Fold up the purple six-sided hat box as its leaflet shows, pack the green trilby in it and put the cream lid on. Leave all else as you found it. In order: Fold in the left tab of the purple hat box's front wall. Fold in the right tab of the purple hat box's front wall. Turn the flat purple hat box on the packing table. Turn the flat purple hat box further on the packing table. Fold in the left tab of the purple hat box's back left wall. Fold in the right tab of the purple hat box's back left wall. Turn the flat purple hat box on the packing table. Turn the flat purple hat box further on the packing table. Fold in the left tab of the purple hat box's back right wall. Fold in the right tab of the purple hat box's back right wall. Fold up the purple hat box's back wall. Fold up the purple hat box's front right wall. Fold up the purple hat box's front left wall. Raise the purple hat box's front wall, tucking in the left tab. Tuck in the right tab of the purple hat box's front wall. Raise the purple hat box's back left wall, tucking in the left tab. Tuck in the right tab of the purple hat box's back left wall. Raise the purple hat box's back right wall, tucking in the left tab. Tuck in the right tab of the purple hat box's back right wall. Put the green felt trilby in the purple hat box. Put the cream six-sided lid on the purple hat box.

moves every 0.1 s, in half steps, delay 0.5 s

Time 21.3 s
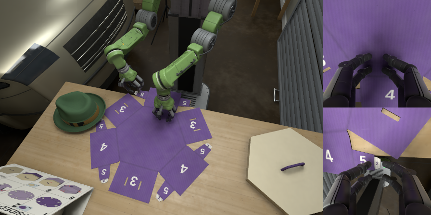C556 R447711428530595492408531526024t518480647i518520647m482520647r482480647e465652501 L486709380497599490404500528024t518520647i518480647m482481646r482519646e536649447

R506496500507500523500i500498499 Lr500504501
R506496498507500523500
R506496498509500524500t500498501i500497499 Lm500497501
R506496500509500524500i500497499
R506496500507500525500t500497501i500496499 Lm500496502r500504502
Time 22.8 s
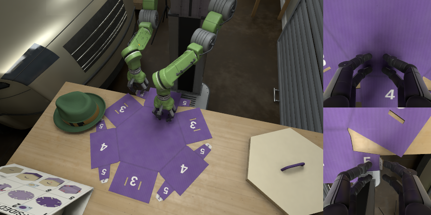C556 R451710426496600501404496528022t518482646i518521646m482520647r482480647e468651501 L486709380497599490404500528024t518520647i518480647m482481647r482519646e536648447

R510504499495498483500t500493503i500495499
R504504501495500481500t500494502 Lr500507502
R501506502494500479500
R499506502496500478500 Lm500493502
R501506502498500486500t500502499i500498500
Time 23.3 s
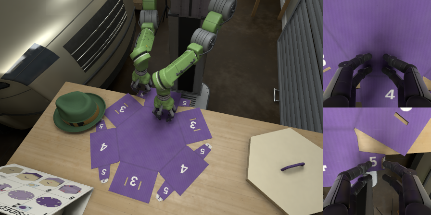C556 R455709425489599503405488528023t519481646i518521647m482520647r482480647e469650500 L486709380497599490404500528024t518520647i518480647m482481647r482519646e536648447

Rt500504498 Lm500493501
Rt500504499i500499501
Rt500503499
Ri500500502 Lr500507502
hold
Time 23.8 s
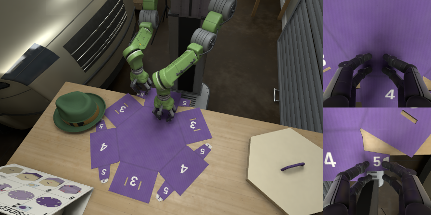C556 R456709425506600498404506528027t519475648i518518645m482520647r482480647e468651501 L486709380497599490404500528024t518520647i518480647m482481647r482519647e536648447

Ri500500502 Lr500507502
Ri500501502
Lm500496502
R504506501
R506492500i500502502 Lm500497502r500507502
R508476500
R502458499
R497454503
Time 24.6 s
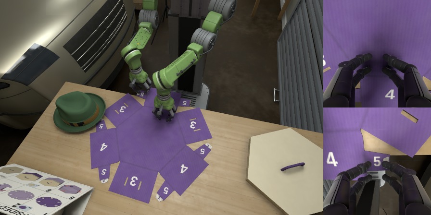C556 R456709425507600497404508528022t519480646i518518646m482520647r482480647e468651501 L486709380497599490404500528024t518520647i518480647m482478646r482520647e536648447

R497470503i500499499
hold
hold
Lm500497502
Lm500497501
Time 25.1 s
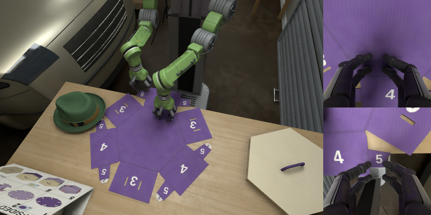C556 R457703425508600497404508528025t519480646i518521648m482520647r482480647e468650501 L487709380497599490404500528024t518520647i518480647m482479647r482521647e536648447

hold
R500500500500502500500 L501504504
R498500492498514501500 L501474504
R496500487497528503500 L506446498m500498501r500505501
R496500485495536504500 L522452469497500505500m500501499r500498499
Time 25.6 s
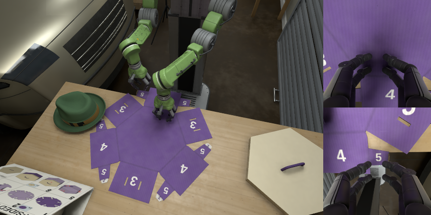C556 R456701425508600498404509528023t519480646i518520647m482520647r482480647e468648501 L487709380497599490404500528024t518520647i518480647m482479647r482521647e536648447

R498500484495538504500 L541482440496498507500m500503499r500495499
R497502482495536504500 L549500426496498509500r500495499
R496500480495536504500 L550504421497500511500
R497502482494536502500 L553504423496500509500
R495502483495536504500 L551502425496500509500
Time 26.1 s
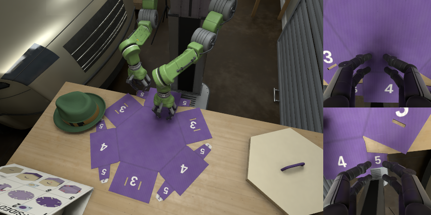C556 R455701422507600495409508541023t519480646i518520647m482520647r482480647e468649500 L487702379497599490404500528024t518520647i518480647m482477648r482526648e536647447

R496500485495536504500 L549500426496498509500
R496500485495536504500 L551500423495498510500
R497502482495536504500 L551500423495500510500
R497502482495536504500 L547502431495500510500
R497500482494536502500 L529500456
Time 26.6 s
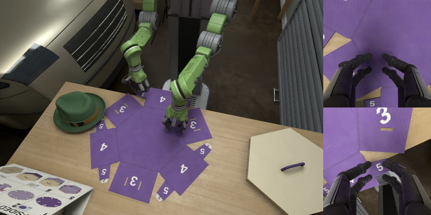C556 R454702417502599489428509569023t519480646i518520647m482520647r482480647e468652499 L500702359488599487404492528024t518520647i518480647m482480647r482521647e541644437

R496500485494536502500 L513500486
R496502485495536504500 L501498502498500501500
R495502483495536504500 L499496504
R495500483497536503500
R495500483497536503500
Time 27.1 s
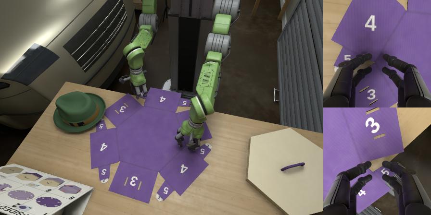C556 R453702412494599486454510588023t519480646i518520647m482520647r482480647e468653497 L512703339480597485405485527024t518520647i518480647m482480647r482520647e546637424

R497502482494536502500
R496502480494536502500
R495500483495536504500
R496500485495534504500
R498500492496522501500
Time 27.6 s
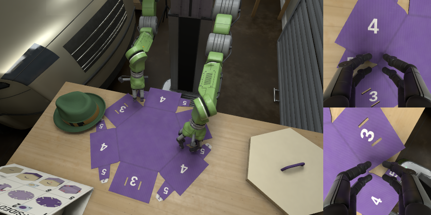C556 R451703407487598485486513598023t519480646i518520647m482520647r482480647e468654492 L513703338480597484405485527024t518520647i518480647m482480647r482520647e547636423

R499498498
hold
hold
hold
hold
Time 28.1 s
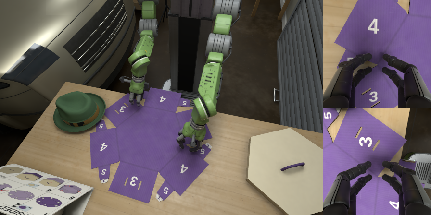C556 R450703402480597486518517597023t519480646i518520647m482520647r482480647e468655487 L513703338480597484405485527024t518520647i518480647m482480647r482520647e547636423

L499498504
hold
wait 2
R501510502 L501508502
R501520504 L501520504
R502526506501500502500 L501524504
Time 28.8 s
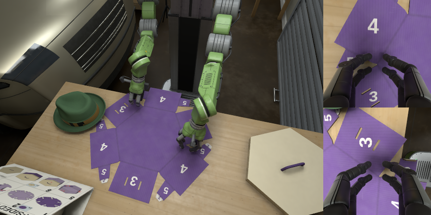C556 R450703402480597486519518597023t519480646i518520647m482520647r482480647e468655487 L513703339480597484405485527024t518520647i518480647m482480647r482520647e547636423

R502522501 L499522504
R504514484 L493512512
R505504467 L490504524
R494500471 L497500532
R478500481 L509500537
R465502481 L515502552
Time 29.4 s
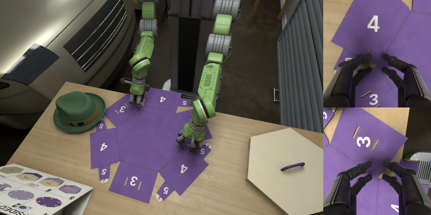C556 R450707402479597487519517597023t519480646i518520647m482520647r482480647e468656487 L513707339480597484405485527024t518520647i518480647m482480647r482520647e547637423

R456502475 L516502564m500504499
R451502466m500497500 L511502574
R449502458m500497500 L505502577m500505499
R451502452 L500502579m500505499
R456500446 L493502579m500506499
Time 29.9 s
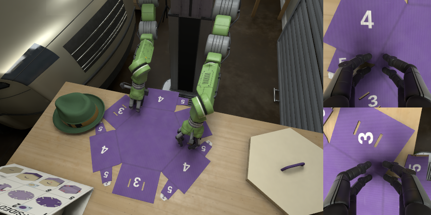C556 R449709396479597487519517597024t519480646i518520647m482522647r482480647e468654481 L512708344480596483405485528024t518520647i518480647m482477647r482520647e548642429

R460500441m500498501 L487502577
R466500439m500499501 L481502572m500505499
R474500437 L476500567
R481500439 L473500560m500503499
R487500448 L474500547m500502499
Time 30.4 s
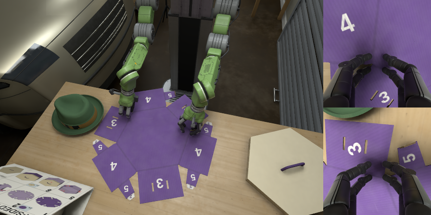C556 R436709386480597487519517597024t519480646i518520647m482520646r482480647e463650470 L515708363480596483405485527024t518520647i518480647m482478647r482520647e552653446

R492502459m500501501 L479500535m500501499
R496500470m500501500 L486500523
R499500484 L492500515m500500499
Lm500499500
L497498503m500499501
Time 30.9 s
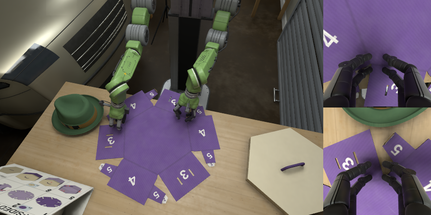C556 R428709370480597488519516597024t519480646i518520647m482519647r482480647e457640452 L510708381480597483405485527024t518520647i518480647m482482646r482520647e554658461

L499498502m500498501
hold
R501496502 L501496502
R501472502 L500470500
R505448505 L503448495
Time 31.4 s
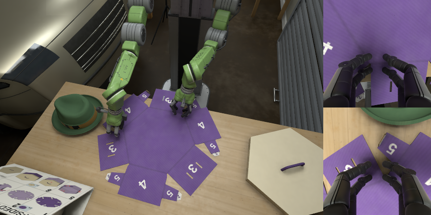C556 R427709362479597487519517597024t519480646i518520647m482520647r482480647e456632445 L506709386480597484405485527024t518520647i518480647m482482645r482520647e555659464

R528456532 L515460465
R549484561 L526486432
R559502575 L531500412
R561504574 L532502410
R563506574 L534502409
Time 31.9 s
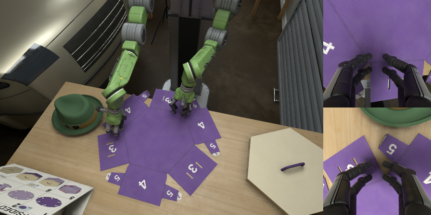C556 R426705362479597487519517597024t519480646i518520647m482520647r482480647e456633445 L506704386480597484405484527024t518520647i518480647m482480646r482520647e554658464

R562504572 L532502410
R561504574 L531502410
R559504575 L531502412
R561504576 L533502412
R557504569 L530500416
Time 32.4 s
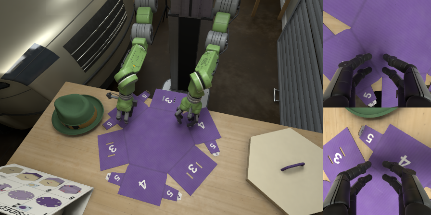C556 R440702378479597486518518597024t519480646i518520647m482520647r482480647e463645461 L513702366480597485405484527024t518520647i518480647m482480646r482520647e552653450

R535504544 L519498449
R513502517 L506498484
hold
hold
R499498502 L501498502
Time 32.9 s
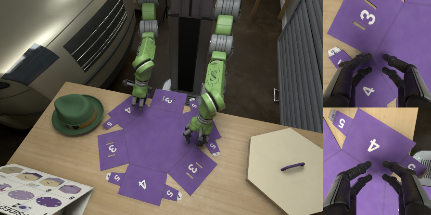C556 R456703397479597486518518597024t519480646i518520647m482520647r482480647e469653481 L521703342480597485405484527024t518520647i518480647m482480646r482520647e552642429

hold
R501504502 L501504502
R501514502 L499514502
R501522504 L499522504
R499526504 L499524504
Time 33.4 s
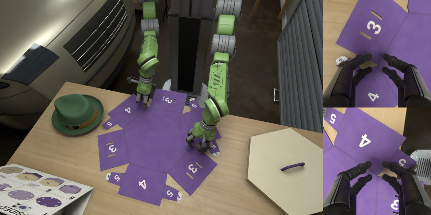C556 R459703400479597486519518597024t519480646i518520647m482520647r482480647e470654486 L523703338480597484405484527024t518520647i518480647m482480646r482520647e552638423

R502520493499500498500 L496520509
R505510474 L490508517
R499502469 L491500526500500500500
R483500478 L499500532
R464500483 L502500545
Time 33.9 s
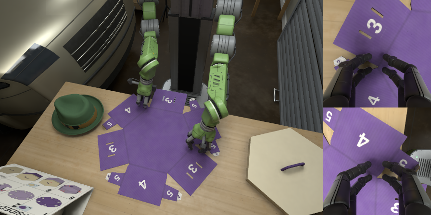C556 R459707401479597487519517597024t519480646i518520647m482520647r482480647e470655486 L523707338480597484405485527024t518520647i518480647m482480646r482520647e552638423

R449502481 L502502560m500502500
R440502473 L499502571
R436502464 L493502579m500503500
R436500458 L488502580m500504499
R439500453m500499500 L481502580m500505499
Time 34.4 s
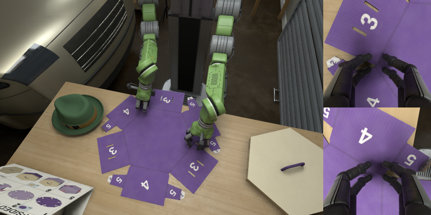C556 R457709395480597487519517597024t519480646i518520647m482521647r482480647e470654481 L522708343480597484405485527024t518520647i518480647m482478647r482520647e552642428

R443500448m500499500 L475502580m500505499
R451500443 L468502578m500505499
R456500442 L463502573m500505499
R464500440 L458502566
R472498446m500500501 L460502555
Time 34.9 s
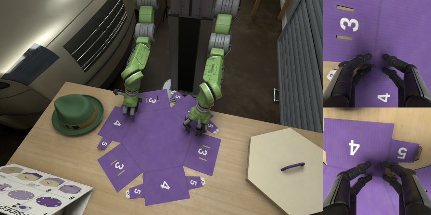C556 R441709385480597487519516597024t519480646i518520647m482520646r482480647e465651471 L521708362480597483405485527024t518520647i518480647m482478647r482520647e554652445

R479500454 L465500543m500504499
R486500466m500500501 L474500532
R494500479 L483500519
R497500490 L491500511m500502499
Lm500501499
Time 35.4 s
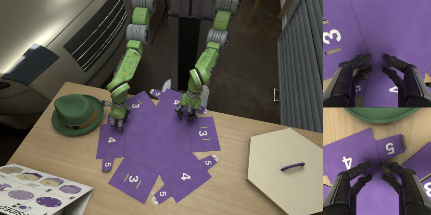C556 R429709370480597488519516597024t519480646i518520647m482519646r482480647e458641454 L512708380480597483405485527024t518520647i518480647m482480647r482520647e555657460

hold
Lm500499500
hold
hold
Rm500501500 Lm500499501
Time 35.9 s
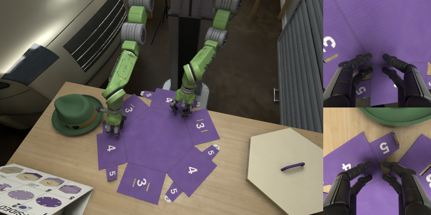C556 R426709363480597487519517597024t519480646i518520647m482520647r482480647e455633445 L506709386480597484405485527024t518520647i518480647m482482646r482520647e555658464

L500500500m500498501
hold
L500500500
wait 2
R502462501m500501501 L502470501m500498501
R505428503501498502500 L507444504502500501500
R517440510501484502500 L536456523509502502500m500499500
R535476519504470501500 L569486547516502504500
R544496523506464500500 L587502556520502505500
R544498523504462501500 L591504557521504502500
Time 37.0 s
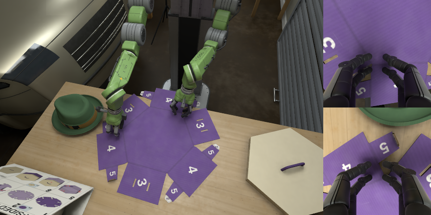C556 R426709363480597487519517597024t519480646i518520647m482520646r482480647e455633445 L506709386480597484405485527024t518520647i518480647m482481646r482520647e555658464

R542502523504462501500 L591506555521504502500m500501500
R541502521506462500500 L581504552520504503500
R541502520506462500500 L549502534513502502500
R540502522504464501500 L518502513
R540502522504464501500 L503500503
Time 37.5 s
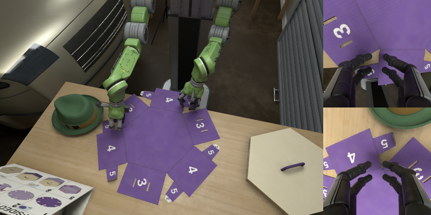C556 R432699365482597485501515599024t519480646i518520647m482521647r482480647e458636450 L518701394477597493406479527024t518520647i518480647m482479647r482520647e559657469

R540502522506462500500
R541500521506462500500
R541500521506464500500
R541500521506464500500
R541500521504462501500
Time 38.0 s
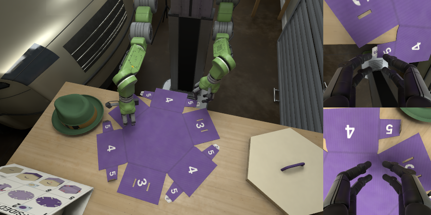C556 R443700371486598484467511594024t519480646i518520647m482521647r482480647e463640457 L534702404474596506407473526024t518520647i518480647m482480647r482520647e564656475

R541502521504462501500
R541502521506464500500
R541502520506464500500
R540502522506462500500
R539502520504462501500
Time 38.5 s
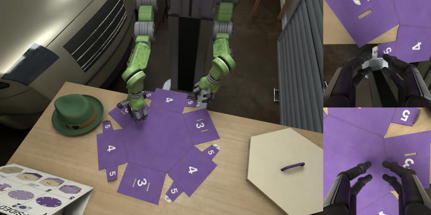C556 R454700376491598485437505577024t519480646i518520647m482521647r482480647e466642462 L534702404474596507407474526024t518520647i518480647m482480647r482520647e563656475

R537504519504464501500
R535516519504470499500
R530530516504476499500
R517540510502486499500e504500501 Le499502498
R507542504502494499500
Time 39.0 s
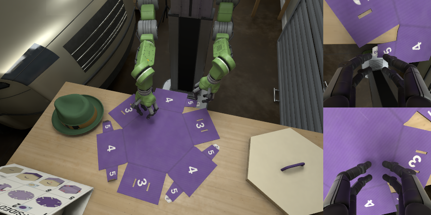C556 R466701381494599488414501551024t519480646i518520647m482521647r482480647e470644466 L534702404475596507407474526024t518520647i518480647m482480647r482520647e563656475

R501528502
R499510502m500499500
hold
hold
L498534499502500499500
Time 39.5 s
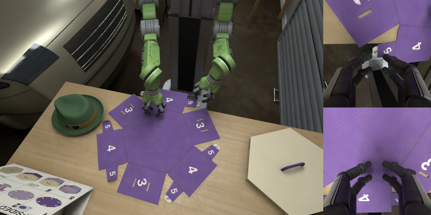C556 R474707385497599490404500528024t519480646i518520647m482521647r482480647e472645469 L534702404475596507407474526024t518520647i518480647m482480647r482520647e563656475

Rm500499500 L496564499502502501500
L496554501504502515500
L496526501506500527500
L491510505506498527500
L483504507505498517500
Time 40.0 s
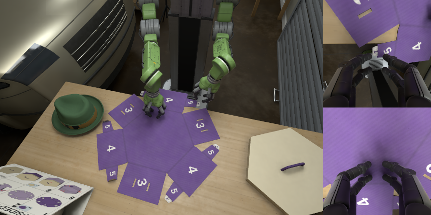C556 R474709385497600491404500527024t519480646i518520647m482520647r482480646e472644468 L534702404474596507407474526024t518520647i518480647m482480647r482520647e563656474

L485500506500500500500
L490498503496500485500
L492496502494500479500
L493496504493500477500t500501501i500501499
Rr500499501 L495496504493500477500
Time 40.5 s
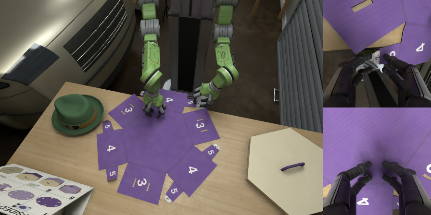C556 R474709385497600491404500527024t519480646i518520647m482521646r482480646e472644468 L532712404461591511412459525023t518519646i518480647m482480647r482520647e564659474

Rm500498501 L495496504493500475500t500502501
L495498504495500474500t500503501i500504498
L495498504495500474500
L495498504495500476500i500505498
L493498504493502477500i500505498
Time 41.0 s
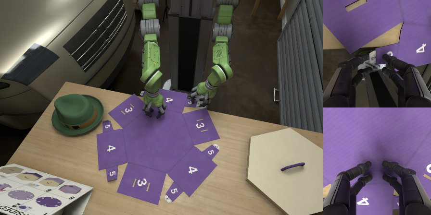C556 R474709385497600490404500527024t519480646i518520647m482521646r482480646e472644468 L530712405470595508408469526025t518519646i518478648m482480647r482520647e563659475

L491498505493502475500t500504502i500505498
L491498505495500474500
L487498506495500476500t500505502i500505498
L481500507495500481500t500506502i500506498
L479502508497500488500
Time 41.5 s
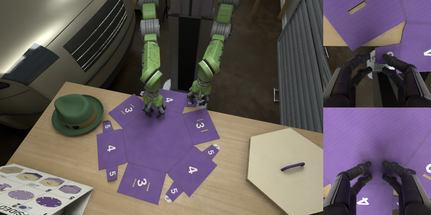C556 R474709385497600491404500527024t519480646i518520647m482520647r482480647e472644468 L530710405491600503404491527025t518519646i518478647m482480647r482520647e562658475

L479502508t500508502
Rm500498500 L481504507504502505500
L483504507506502513500
L491506505507500517500t500508503i500507499
L497506503507500519500t500507502
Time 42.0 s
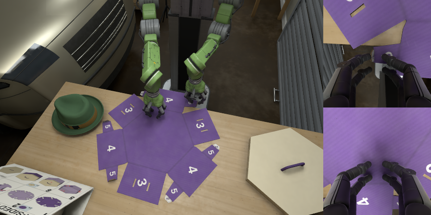C556 R474709385497600491404500527024t519480646i518520647m482520647r482480647e472644468 L528709406511599497404512527022t518517646i518479646m482480647r482520647e559657474

L499506502506500521500
L501506502506500521500t500504501i500506499
L499506502506502513500t500498499
Lt500495499
Lt500495499
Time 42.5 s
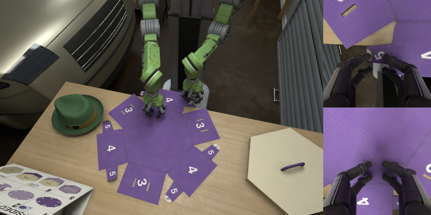C556 R474709385497600491404500527024t519480646i518520647m482520647r482480647e472644468 L524709406505600498404506527027t518521647i518478647m482480647r482520647e559657473

L497508503502500501500i500504500
Lt500498499
hold
hold
Li500503501
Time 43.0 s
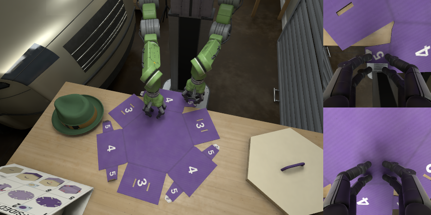C556 R474709385497600490404500527024t519480646i518520647m482520647r482480647e472644468 L524709406492600502404492527026t518523648i518481646m482480647r482520647e561658474

Rm500498499
L497504503
L495492504
L493476504i500503500
Rr500498501 L499460502i500501500
Rm500500501 L504456501i500498500
Rm500501501 L504470501i500497500
Li500497500
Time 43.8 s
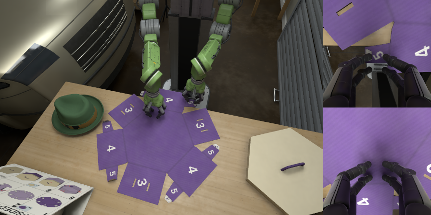C556 R474709385498600490404500527024t519480646i518520647m482519646r482481646e472644468 L524709407492600502404492527023t518520646i518481647m482480647r482520647e561658474

Rm500502501
Rr500498502 L500500500
Rm500503501
hold
R497504505 L495500497
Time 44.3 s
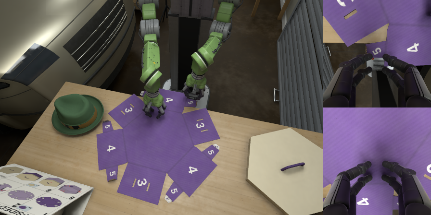C556 R474709385498600490404500527024t519480646i518520647m482518646r482480646e472644468 L524701407492600502404491527022t518520646i518481647m482480647r482520647e560655474

R497474505 L469500471496500499500
R495444510m500502501 L440500444493500496500
R478450540498500494500m500500501r500500499 L424500432491500496500
R460482578502500485500m500499500r500501499 L424500432489500497500
R451498599503500480500 L424498432489500497500
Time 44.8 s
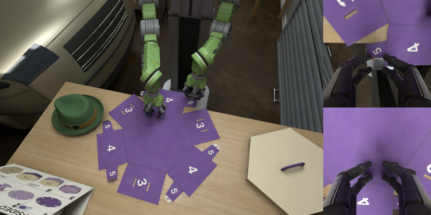C556 R474709385498600490404500527024t519480646i518520647m482519646r482481646e472644468 L524701407492600503404491527024t518520646i518480647m482480647r482520647e560655473

R450500602503500480500 L427500433489500497500
R452502601503500482500 L438516445489500499500
R453502599503498482500 L454534457491500498500
R453502599503498480500 L474542476494500500500
R457504591503500482500 L491540492
